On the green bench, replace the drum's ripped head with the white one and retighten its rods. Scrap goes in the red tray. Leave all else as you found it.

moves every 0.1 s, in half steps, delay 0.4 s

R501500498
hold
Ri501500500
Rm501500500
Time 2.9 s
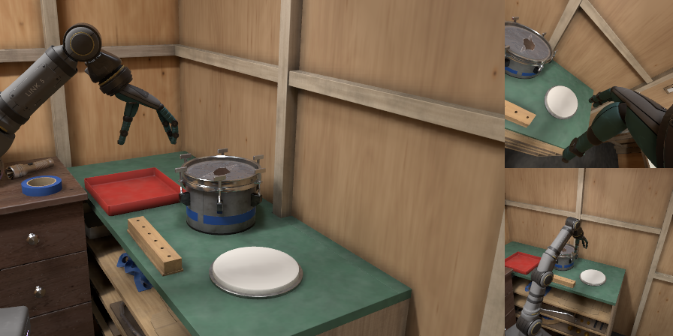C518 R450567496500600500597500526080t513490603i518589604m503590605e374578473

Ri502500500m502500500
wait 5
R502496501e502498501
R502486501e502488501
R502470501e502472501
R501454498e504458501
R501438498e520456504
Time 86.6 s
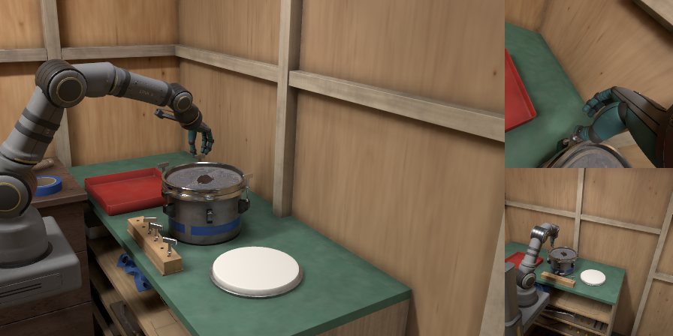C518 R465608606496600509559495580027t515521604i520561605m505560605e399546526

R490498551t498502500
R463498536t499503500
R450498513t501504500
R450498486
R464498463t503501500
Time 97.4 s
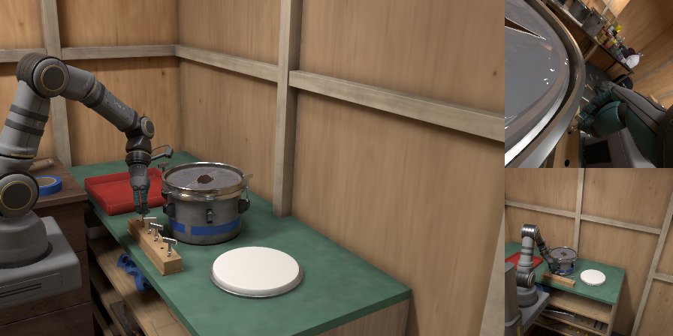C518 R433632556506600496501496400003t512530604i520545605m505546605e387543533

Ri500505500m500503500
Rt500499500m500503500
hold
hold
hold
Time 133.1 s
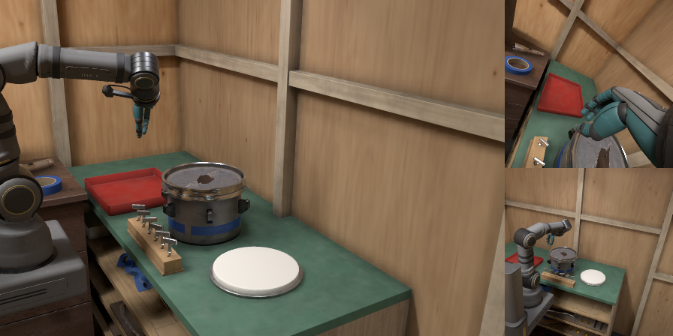C518 R436581556485598512500488599014t512526604i520553606m505553605e375538499

B508461500
B505475501
hold
hold
hold
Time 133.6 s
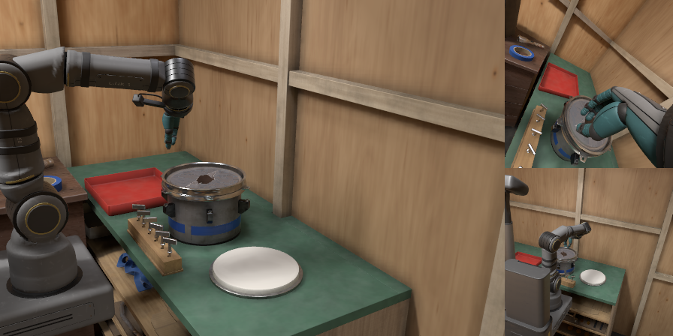C518 R457580534484598512500487599014t512526604i520553606m505553605e394538478

hold
hold
R502502501
R502512501e500512500
R502530501e500530500
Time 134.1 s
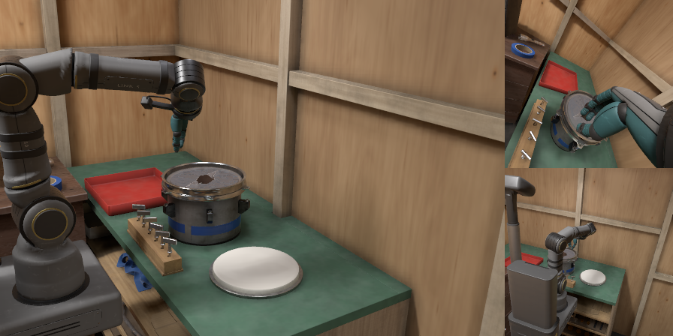C518 R459581532484598512499488599014t512526604i520553606m505553605e396538476

R503550499e500546500
R502562501e500554500
R502566501e500556500
R500560500e500556500
R501544498e500556500
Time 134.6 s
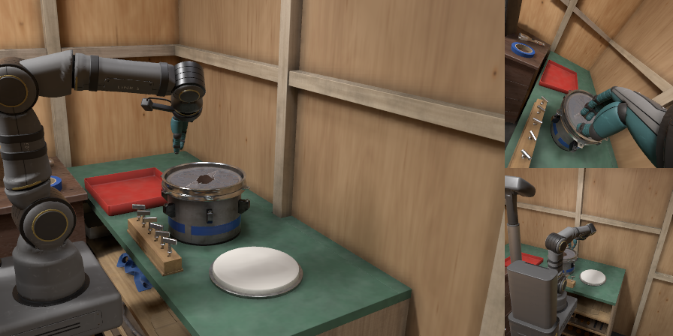C518 R459583532484598512499488599014t512526604i520553606m505553605e396542477

R501524498
hold
R502502501
hold
hold
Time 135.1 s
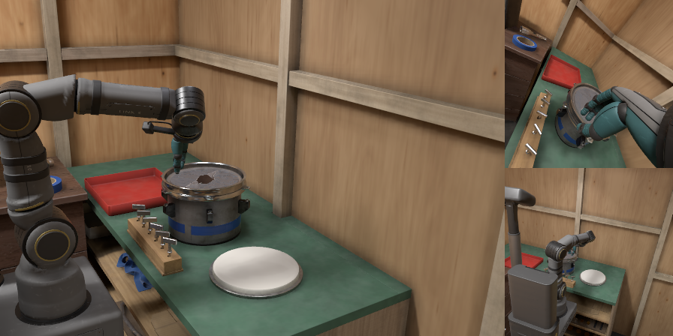C518 R459595532484598512499487599014t512526604i520553606m505553605e396552476

R522506503500492494500t500496500i500504500m500504500
R547512505502482486500t500490500i500509500m500510500
R585520511503472478500t501486500i500514500m500514500
R613528513504464474500t501484500i500515500m500515500
R637538517504460470500t500489500
R652550518504460468500
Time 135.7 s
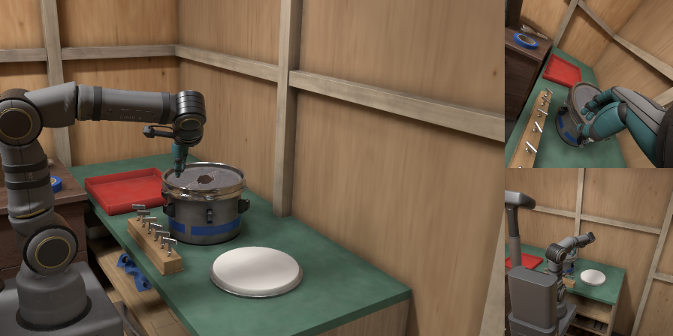C518 R462596532487598512496487599022t512522604i520557606m506557605e398553478

R656562517504460468500m500502500
R656572517504462468500t500499500
R650584517504462470500
R644596515505464470500
R632610513505466470500
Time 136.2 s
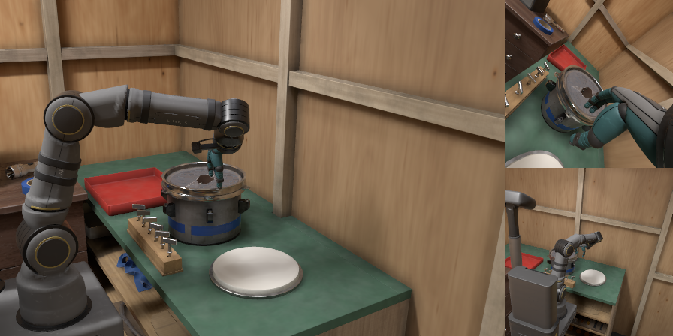C518 R488603535502599513468488594052t512507604i520571606m506571605e422557492

R620620511505466470500
R598622509504470474500
R575614507503474478500
R549596503503484484500
R527572502503490490500
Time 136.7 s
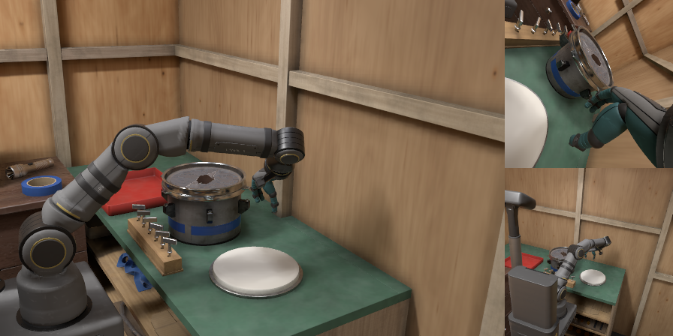C518 R517623539518597518443495582052t513506604i520571606m506572605e448577499

R511544499
R504522499
hold
hold
hold
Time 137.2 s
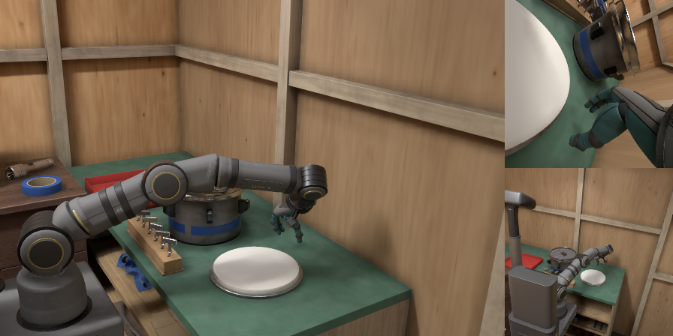C518 R527641540525594523433500574052t513506604i520571606m506572605e458592498

R498516499
R496532499
R492542493
R487536487
R481524479
R475512473
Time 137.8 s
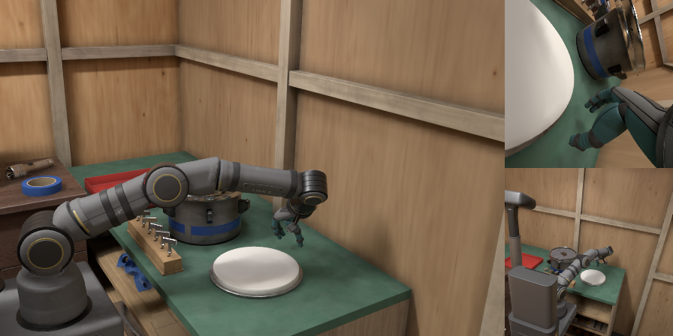C518 R527643540525594523433500574052t513506604i520571606m506572605e458592499

R466504462e473452500
R458500453
R449498444
R442498437
R440498432
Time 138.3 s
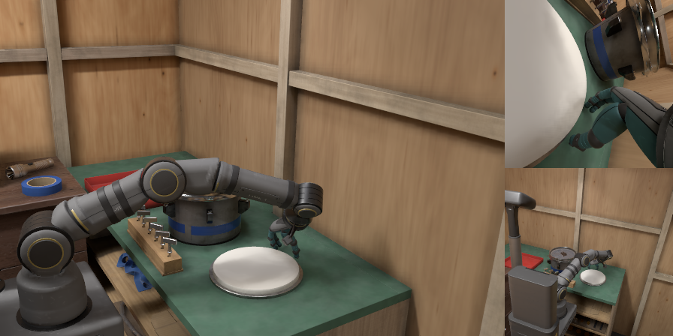C518 R524649537525594523433500574052t512506604i520571606m506572605e456587498

R438500432
R438500432
R438500432
R438498432
R440500432
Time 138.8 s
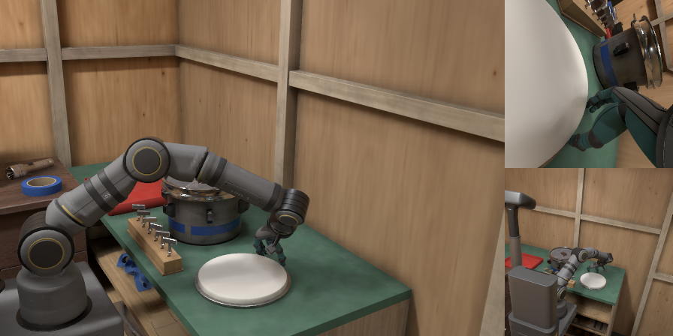C518 R514649525526594523433500575052t512506604i520571606m506572605e448575495

R443500435
R448500441
R457500452
R467500464
R481500479
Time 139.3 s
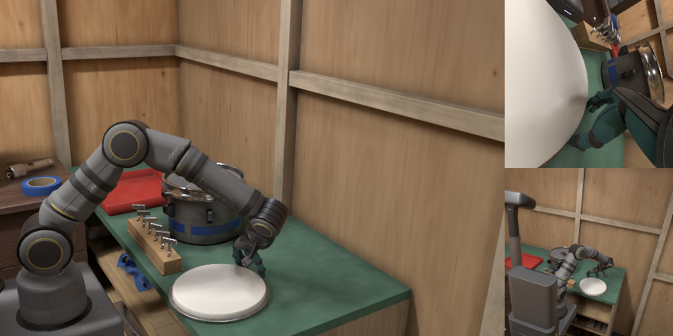C518 R501649511526594523433500575052t512506604i520572606m506572605e440566490

hold
hold
hold
hold
hold
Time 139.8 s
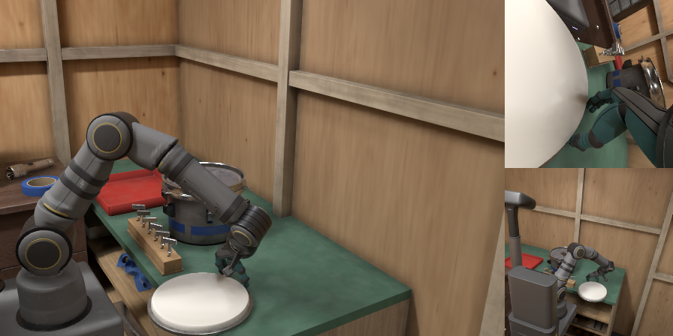C518 R494649503526594523433500574052t512506604i520572606m506572605e436564488

R504490506
R510480509
R510464509
R508448509500504500500t500503500i500498500m500497500
R506430521499522504500t500509500i500493500m500492500
R504414539497544510500t500512500i500489500m500488500
R503402562497566516500t500512500i500488500m500488500
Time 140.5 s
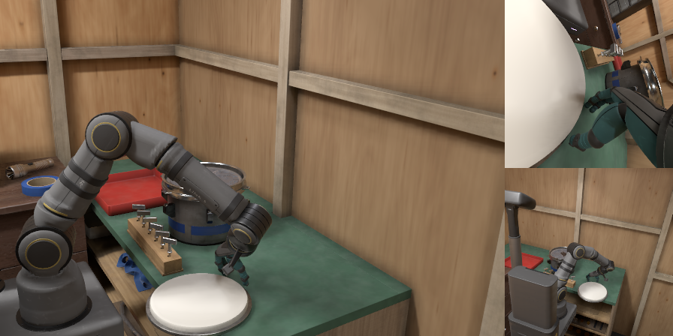C518 R495646504525594523433500574052t512506604i520572606m506572605e436563488

R503392581496582520500t500510500m500495500
R503392595497590522500t500503500i500494500m500494500
R506394605495596522500t500503500i500496500
R506404613497596522500i500498499m500498499
R506412618497596522500t501507499i500496499m500497499
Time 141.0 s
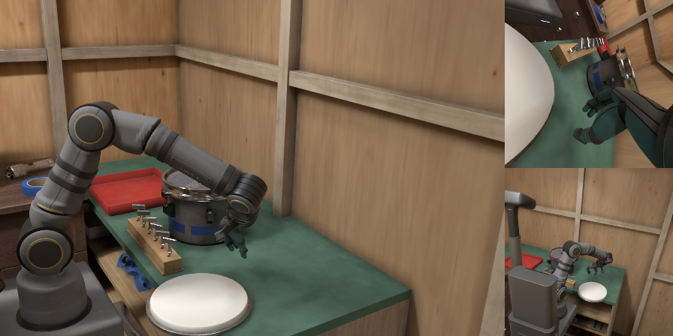C518 R495630512524596513458498591025t512520605i520558606m506558605e425558488

R507424622497596522500t500500499i500499500m500499500
R506434624497596522500t500503499i500498500m500498500
R508444625498598520500t500499500i500501500m500501500
R509454623496598520500m500501500
R507466620496598520500t500499501
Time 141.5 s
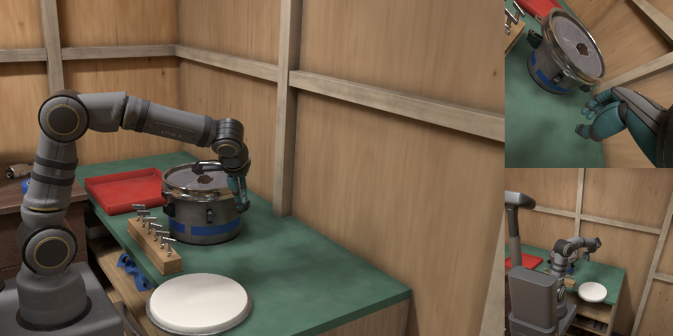C518 R496611534512599496522501598015t513525604i520553605m506554605e413554488

R509476614496598520500e537534594
R508488606496598520500
R509498597496596520500
R507506584496590520500
R506514567496578518500
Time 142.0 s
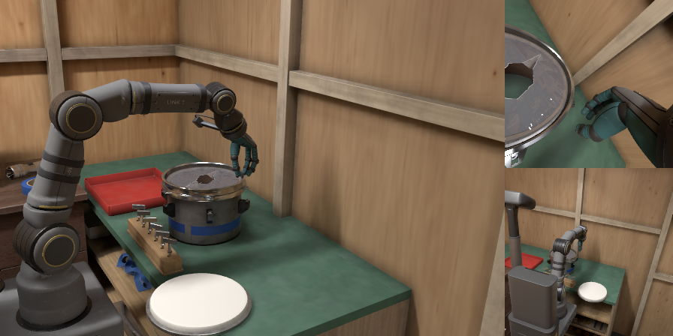C518 R497602557492599491577512563017t513524604i520554605m506554605e418557499

R502526545498556512500
R500534525500536506500
R501530511
hold
hold
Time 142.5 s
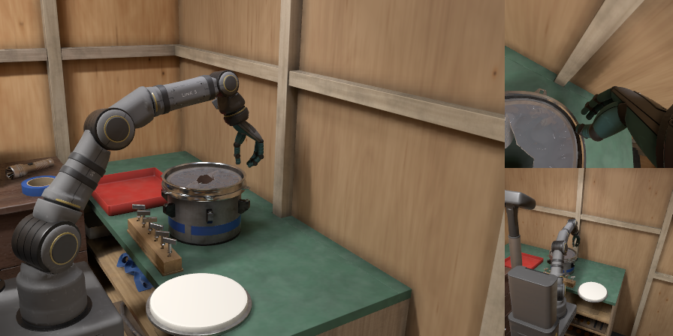C518 R497604574475597497596525510017t513524605i520554605m506555605e427571519

hold
hold
hold
hold
hold
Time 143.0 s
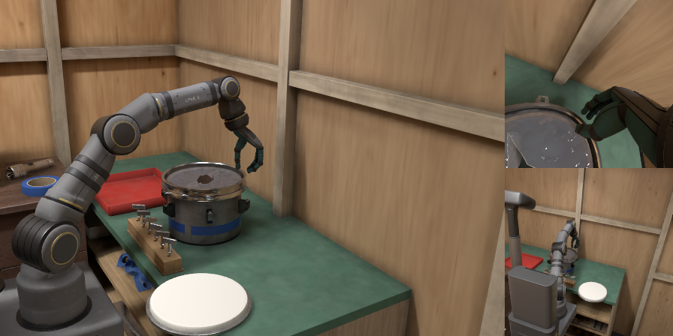C518 R497607576474597499597526503017t513524605i520554605m506555605e428572520

R501498496
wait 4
R501512496
R500524494
R501532492
R502530494
R501520496
hold
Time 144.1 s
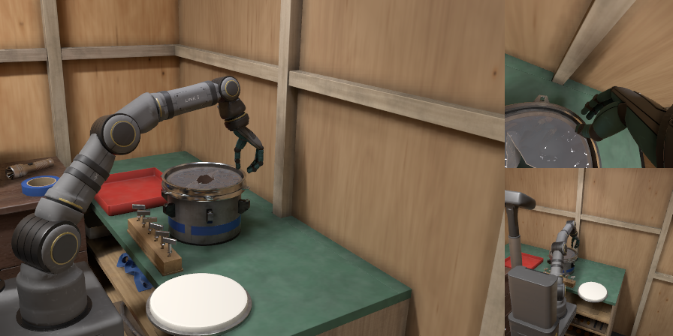C518 R498608575474597499597526503017t513524605i520554605m506555605e427572520

hold
Rt500503500i500498500m500498500
Rt500506500i500496500m500496500
Rm500496500
Rt500505500i500496500m500495500
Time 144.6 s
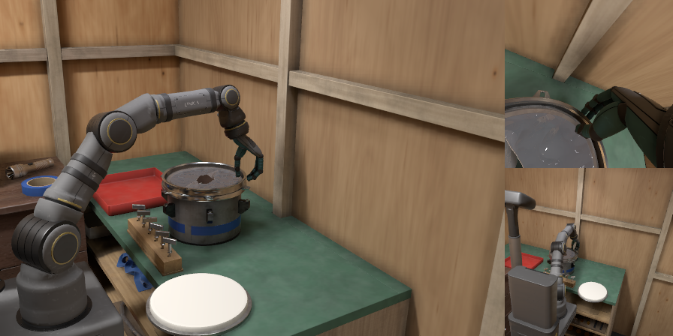C518 R497613574474597499597526503017t513524605i520554605m506555605e426570519

Rt500505500i500496500m500495500
Rt500505500i500496500m500495500
Rt500505500i500496500m500495500
Rt500501500i500495500m499500500
Rt501509497i499497499m499496498
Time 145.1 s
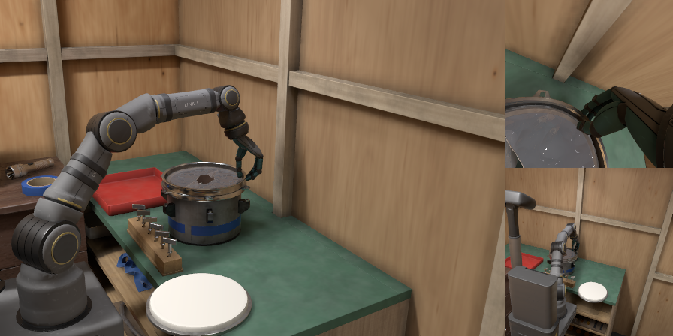C518 R497613574474597499597526503006t513531605i520549605m506549605e426570519

Rt503524488i498490495m499489494
Rt505536477i496484491m499483489
Rt506538474i496482490m498481488
hold
R498490499499500496500
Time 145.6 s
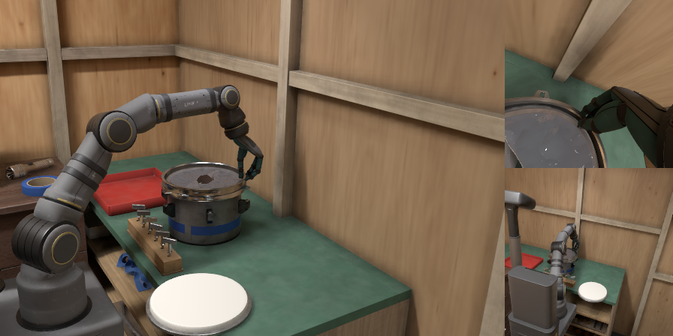C518 R497613574474597499597526503000t513535604i520545605m505546605e426570519

R496482499501500492500
R494474498500500487500
R494470498501500484500
R492466498500500479500
R488464498501500477500
R484460497500500475500
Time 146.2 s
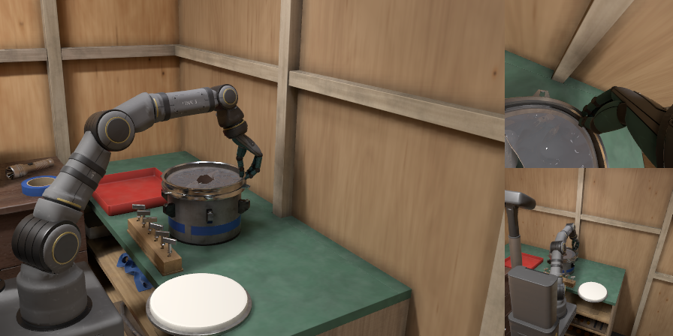C518 R497611575478598499598522503000t513535604i519545605m506546605e424569519

R484458497500500473500
R484458499501500471500
R482456498502500469500
R475454498501500465500
R469448498500500460500
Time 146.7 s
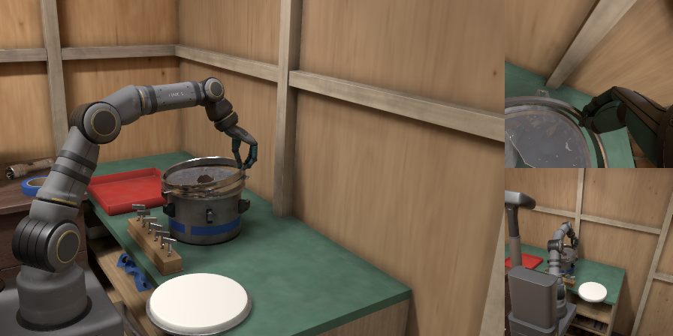C518 R495604574495600499600505503000t513536604i519545605m506546605e417564516

R463444498501500458500
R459442497501500456500
R455442496502500454500
R451440497501500452500
R442436498501500452500
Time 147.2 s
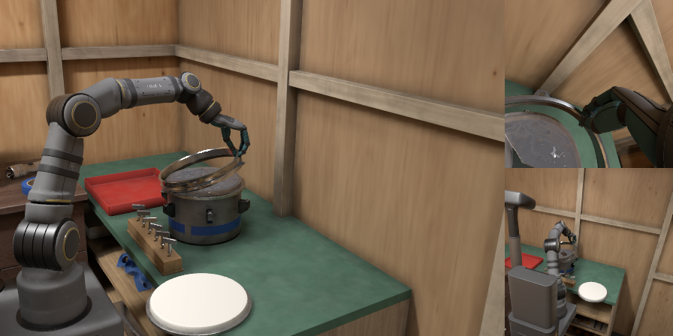C518 R491595574520598500598480503000t513536604i519545605m506545605e408559509

R434432497501500450500
R425434497501500450500
R419436497501500450500
R415444498501500450500
R413450497501500452500
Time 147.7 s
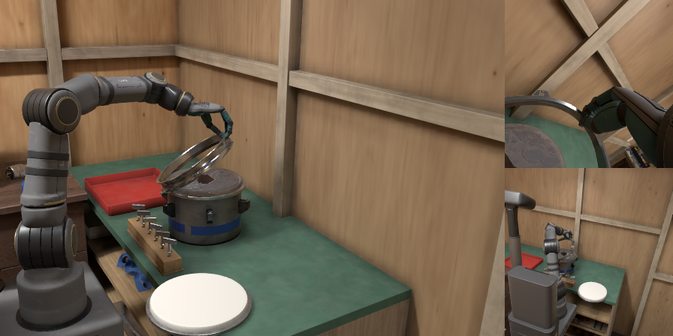C518 R481583574550586501586450503000t513536604i519545605m506545605e402555499

R407458495501500452500
R403460496502500454500
R403458496501502458500
R409450496500502466500
R437442494499502477500
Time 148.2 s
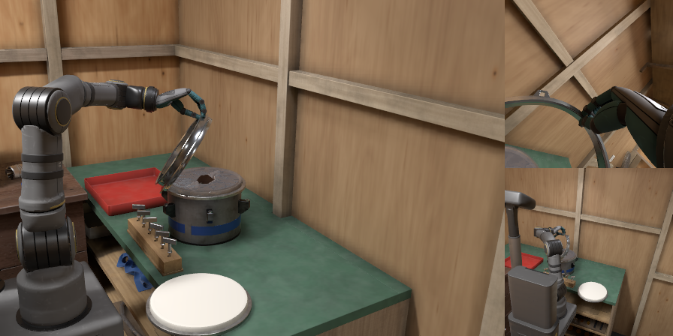C518 R465571574577564503564423502000t513536604i519545605m506545605e401553492

R466440495
R490454497
R501472498500502500500
hold
hold
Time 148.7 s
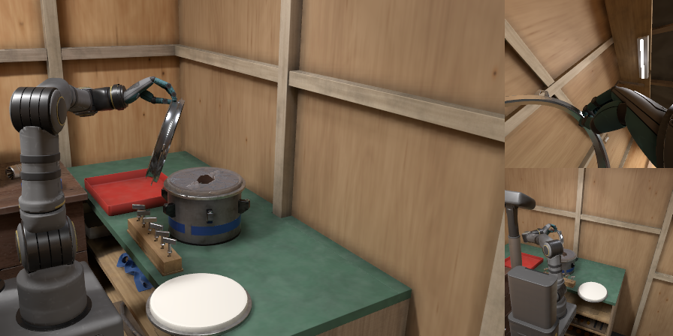C518 R449561573589546503546411502000t513536604i519545605m506545605e400553490

hold
hold
hold
R506484487500508500500
R513466473500516500500
R526442452500528500500
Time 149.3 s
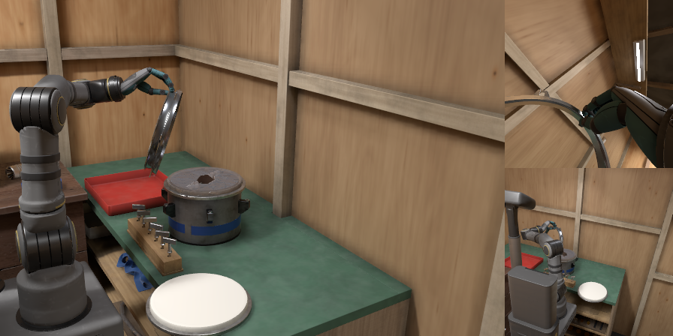C518 R449557573589545502545411502000t513536604i519545605m506545605e400553491

R542428436500534500500
R563422422500542500500
R580424414500544500500
R597434414500546500500
R609448415500546500500
R619468419500546500500
